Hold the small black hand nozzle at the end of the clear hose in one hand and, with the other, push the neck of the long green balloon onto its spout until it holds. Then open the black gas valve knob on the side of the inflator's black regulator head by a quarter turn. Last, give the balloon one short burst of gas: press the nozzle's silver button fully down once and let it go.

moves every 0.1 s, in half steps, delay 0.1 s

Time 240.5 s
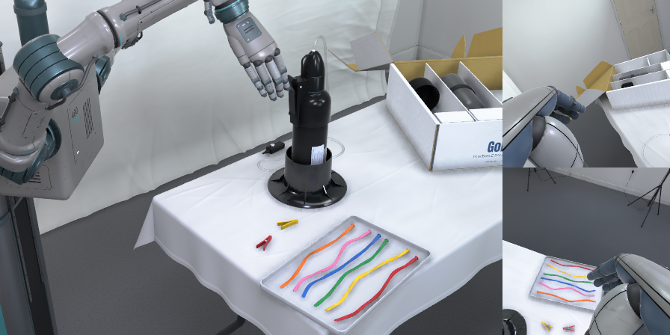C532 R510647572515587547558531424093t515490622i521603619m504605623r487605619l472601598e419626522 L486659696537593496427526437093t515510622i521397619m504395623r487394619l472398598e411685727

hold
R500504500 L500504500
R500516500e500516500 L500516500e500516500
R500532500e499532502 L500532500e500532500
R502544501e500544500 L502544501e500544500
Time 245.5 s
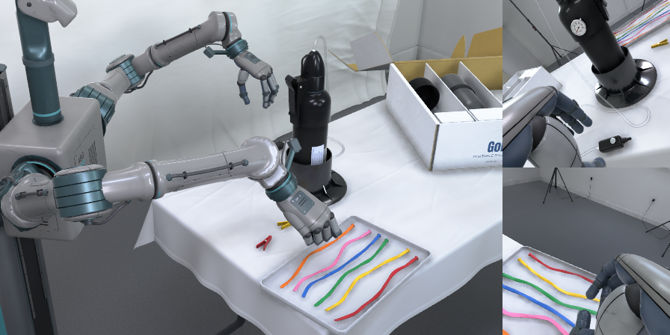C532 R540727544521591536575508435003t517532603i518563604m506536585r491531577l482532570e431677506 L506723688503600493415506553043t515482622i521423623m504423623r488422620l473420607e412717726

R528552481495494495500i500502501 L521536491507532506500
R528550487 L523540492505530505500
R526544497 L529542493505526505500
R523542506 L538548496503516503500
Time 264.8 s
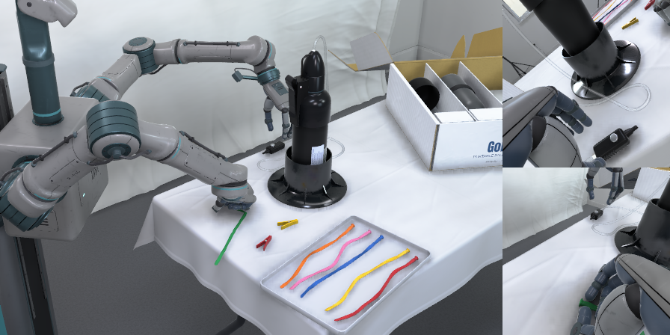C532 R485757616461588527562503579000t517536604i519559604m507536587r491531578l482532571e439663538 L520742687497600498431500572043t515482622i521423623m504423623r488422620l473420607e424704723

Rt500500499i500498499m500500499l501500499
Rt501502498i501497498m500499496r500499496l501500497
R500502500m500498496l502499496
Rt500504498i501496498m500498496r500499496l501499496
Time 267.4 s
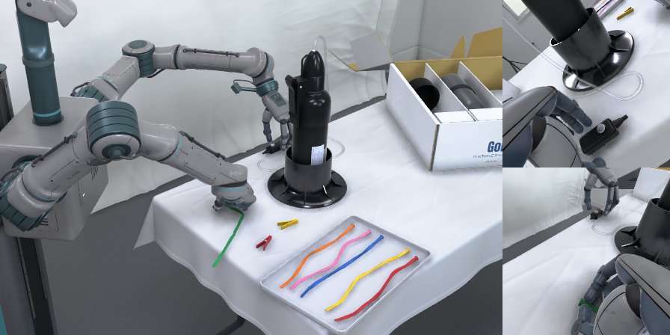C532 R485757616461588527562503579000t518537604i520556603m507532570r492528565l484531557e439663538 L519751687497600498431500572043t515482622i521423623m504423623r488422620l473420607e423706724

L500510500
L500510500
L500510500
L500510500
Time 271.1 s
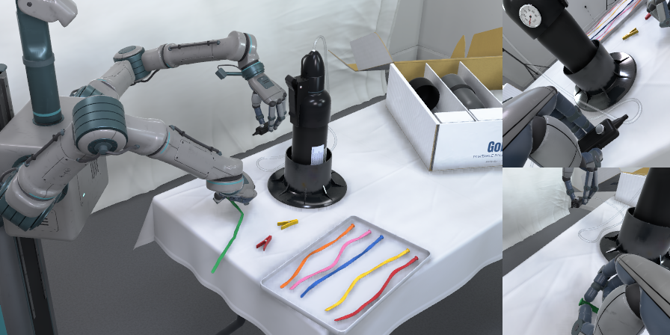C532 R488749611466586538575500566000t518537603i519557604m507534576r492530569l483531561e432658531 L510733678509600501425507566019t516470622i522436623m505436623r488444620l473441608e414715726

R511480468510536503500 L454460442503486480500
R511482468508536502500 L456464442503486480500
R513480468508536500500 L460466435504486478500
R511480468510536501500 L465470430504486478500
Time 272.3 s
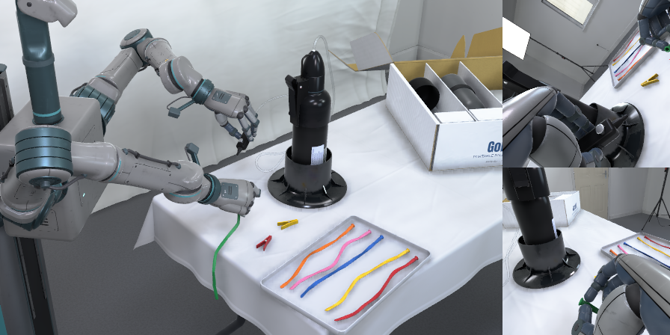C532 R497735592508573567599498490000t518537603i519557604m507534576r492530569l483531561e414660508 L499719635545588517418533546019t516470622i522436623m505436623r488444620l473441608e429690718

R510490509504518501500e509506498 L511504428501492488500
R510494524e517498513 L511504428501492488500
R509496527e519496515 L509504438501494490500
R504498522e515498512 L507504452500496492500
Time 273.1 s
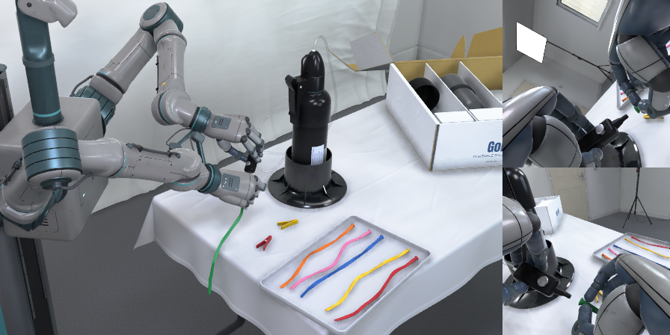C532 R500733597515572568598499480000t518537603i519557604m507534576r492530569l483531561e418661511 L503720614553582522419542540019t516470622i522436623m505436623r488444620l473441608e443671698

hold
R499498504498502501500
R498494506491504504500
R500490508486504505500
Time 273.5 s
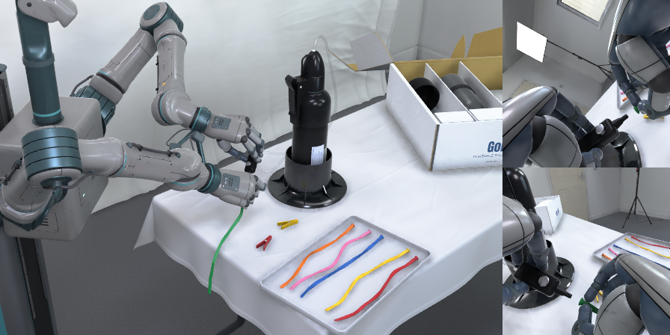C532 R500733597515572568598499479000t518537603i519557604m507534576r492530569l483531561e418660512 L503720614553582522419542540019t516470622i522436623m505436623r488444620l473441608e443671698

R500490508486504505500
R498494506491502504500e489474539
hold
hold
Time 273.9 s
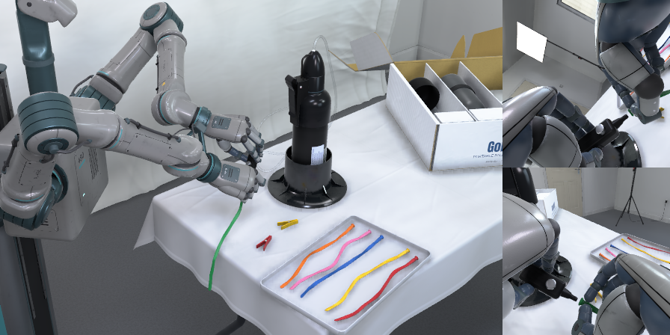C532 R499731599514578560597500477000t518537603i519557604m507534576r492530569l483531561e415651523 L503720614553582522419542540019t516470622i522436623m505436623r488444620l473441608e443671698

hold
hold
hold
hold
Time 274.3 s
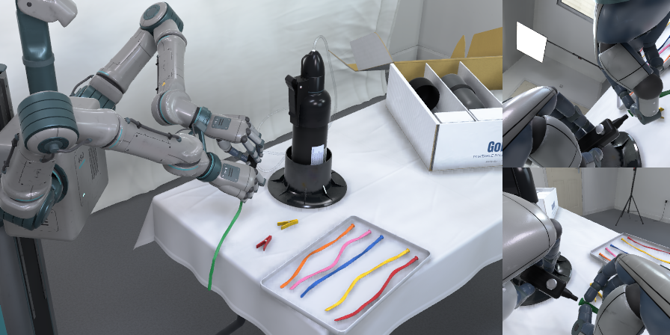C532 R499731599514579560597500477000t518537603i519557604m507534576r492530569l483531561e415651523 L503720614553582522419542540019t516470622i522436623m505436623r488444620l473441608e443671698

R501500502
R503498505
R502498507
R500498506
R500498506
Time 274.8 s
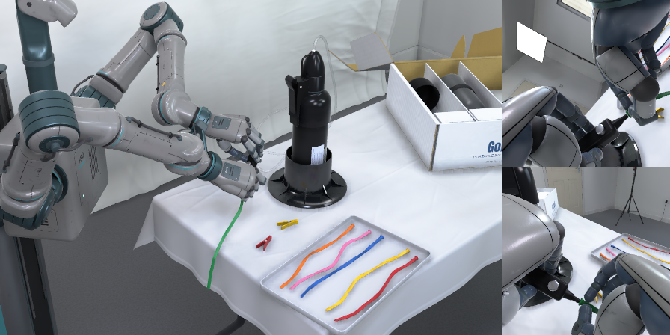C532 R500731599514579560597500477000t518537603i519557604m507534576r492530569l483531561e415651524 L503720614553582522418542540019t516470622i522436623m505436623r488444620l473441608e443671698

R502496507
hold
R499498502
hold
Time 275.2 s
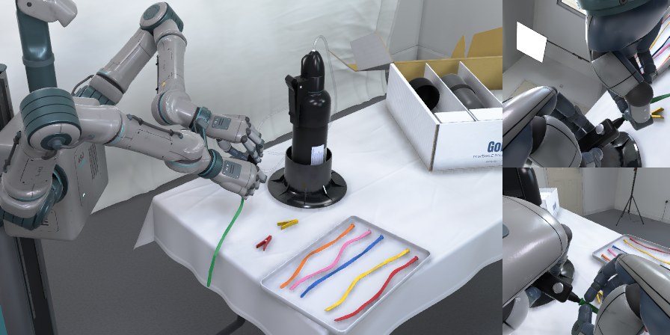C532 R500730601514579560597500477000t518537603i519557604m507534576r492530569l483531561e415651525 L503720614553582522419542540019t516470622i522436623m505436623r488444620l473441608e443671698

hold
R501500502i501495498m500500501r500500499 Lt502478492i499514496m500511496
R501498504t499505497i501493496m500500499r500500498l501500501 Lt503471487i499519494m500513494
R502496509t499507496i501491495m500499497r500500496l501500499 Lt503470486
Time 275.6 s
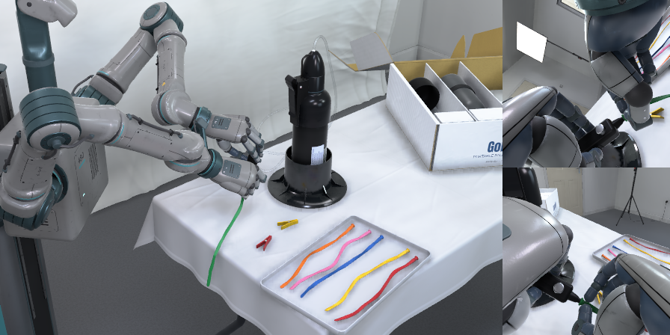C532 R500730601514579560597500477000t518537603i519557604m507534576r492530569l483531561e415650525 L503720614553582522419542540018t516470622i522436623m505436623r488444620l473441608e443671698

R501494511m500499496l501500498 Lt503469486
R503494511t501509494i502491495m500499496l501500498 Li498519494m500513495
R505492514t502511493i502490494m500500497r500500496l500500498 Lt505467485i498520494m500513496r500501499l500501500
R504492516t503512492i503489493 Lr501506498
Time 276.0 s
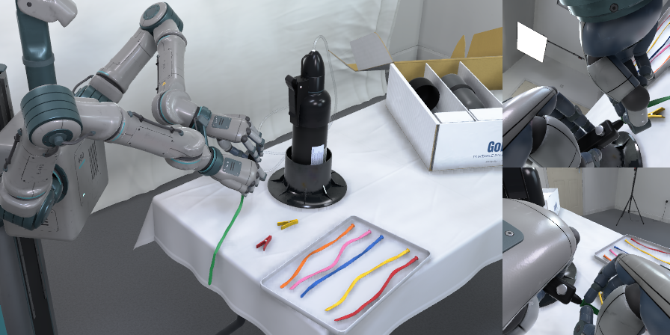C532 R500729602514579560597501477000t516538604i519556603m507533573r492529566l483531558e416650527 L503720615553582522419542540018t514470622i522437623m504436623r487443620l473441608e443671698

R503490518t504514491i502487492m500500498
R503490518t504516489i502486490l501500500 Lt506466484i500521493m502514494r501505498l500502500
R503488518t505517488i504485489
R502490515
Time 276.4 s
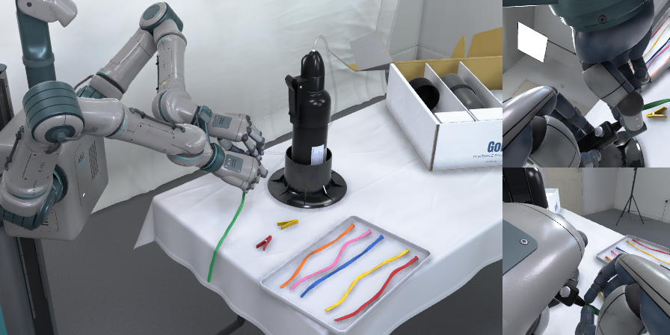C532 R501728604514579560597501476000t515538604i519556604m507533570r492529564l483531557e416649529 L504719615553581523419542540018t512470622i520438623m503437624r488444620l473443608e443671698

Ri503485489
hold
hold
R500498500
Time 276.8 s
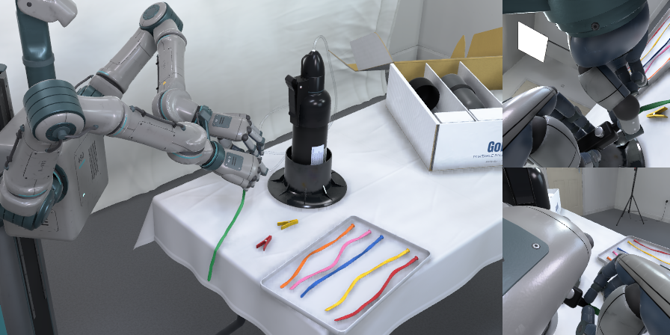C532 R501728605514579560597501476000t514538604i519556604m507533570r492529564l483531557e416649529 L504719615554581523419543539018t512470622i521438623m504437624r488444620l473444607e443671698

R499500496t505513492i503488492
R499500496t502505497i501496497r500500499
Rt500499500i500501500r500500501l500500501
Rt500497500i500503500r499500500l499500500
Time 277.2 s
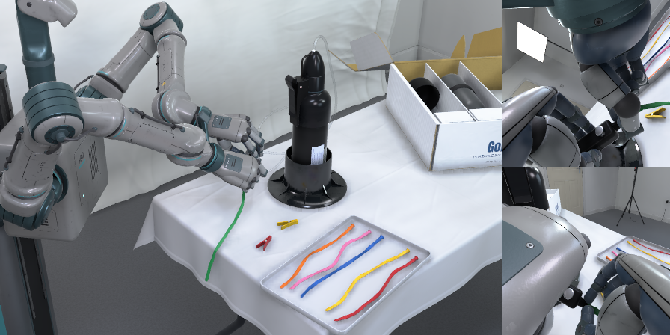C532 R501728604514578560597501477000t515538604i519556604m507533570r492529564l483531557e416649528 L503720614553582522418542540018t514470622i522438623m504437624r488444619l473444607e443671698

Rt499494500i499505501r499500500l500500499
Rt500486500i498515502m500501507r500500503l500499505
Rt501489501m500501506r500500503l501499507
Rt503494501i499509501m499502512r500501510l500500507
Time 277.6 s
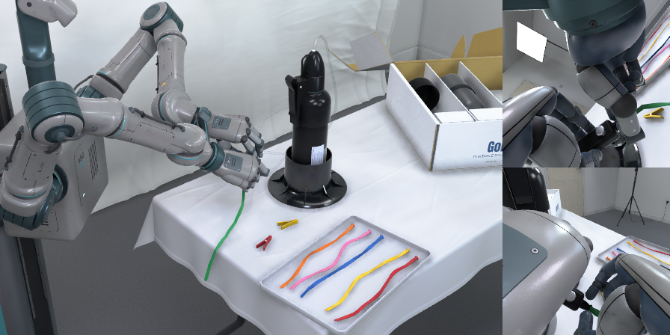C532 R501728605514578560597500477005t514529604i518565605m507533573r492529566l482530558e416649528 L503720614553582522418542540018t514470622i522438623m505437624r488445619l473444607e443671698

Rt503500500i500501500m499503511l501500507
Rr499501507l500502508
Rm500501503r499501505
Rm500501502
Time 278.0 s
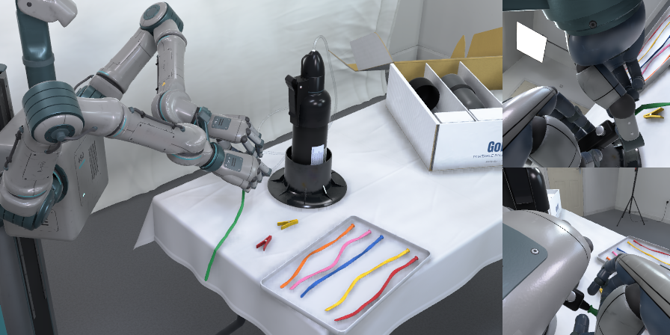C532 R501728605514578560597500477012t517526604i518570605m506536585r492530576l482531567e416649529 L503720614553582522419542540018t514470622i522438623m505437624r488445619l473444607e443671698

Rm500501502r500501501
Rl500501502
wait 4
R497486487e488500484 Lt504468486i498519494m500513495r500503499
R493472471e475504464 Lt504471488i498517495m500512496r500502499
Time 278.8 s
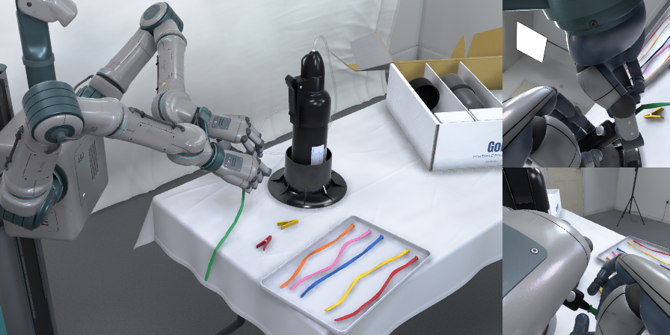C532 R501728605514579560597500477012t517526604i518570605m506536587r491532579l482532570e416649529 L503720614553582522419542540018t514470622i522438623m505437624r488445619l473444607e443671698

R489468464e472510451 Lt504472489i499516495m500511496
R491472466e479516449 Lt503474490
R496482478e487512465 Lt503475490i499516496r500501500
Lt503475491i499515496
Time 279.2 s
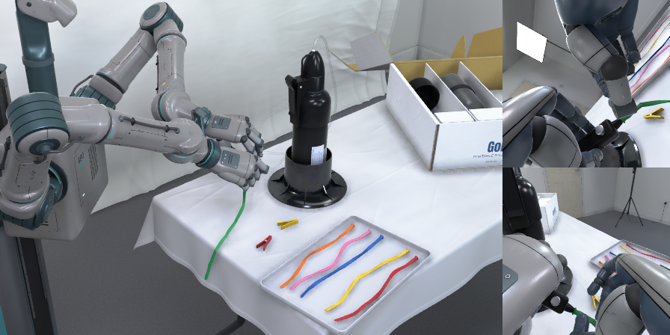C532 R499721597514578561597500477012t517526604i518570605m506536587r491532579l482532570e410652518 L503720614553582522419542540018t515471622i522437623m504437624r488446618l473444607e443671698

Lt503476491m500510496
Li499514496
Li499513497
R499498498t499492502i499508500 L498498506m501509497
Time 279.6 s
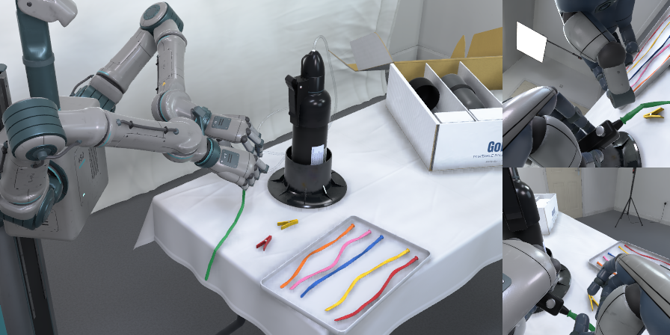C532 R499721597514578560597500477012t517526604i518570605m506536587r491532579l482532570e410652518 L503720614553582522418542540018t515471623i522438623m504438624r488446619l473444607e443671698

R498496491500502500500e495506488 L496498528499504504500t502476491
R498492483500504500500e494512476 L492498552497508510500
R497488474500506500500e491518464 L488496575498510516500
R494488467500506500500e486524459 L486496587497512520500
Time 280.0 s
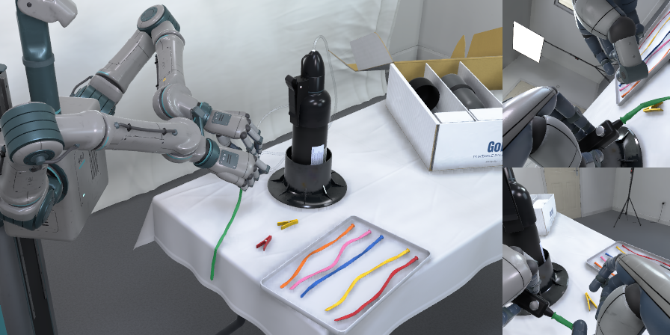C532 R499720595515578560597500475023t517519606i517577606m506537587r491532579l482532570e409653515 L502720620551584520418539542018t515471623i521438623m504438624r488446619l473444607e439676706

R494486463500506500500e485528456 L487496594495514519500
R495484465500508500500e486528459 L486498596495514519500
R497486466498508499500e488528461 L490500597497514520500
R495488465498506501500e487532463 L496504596498516522500
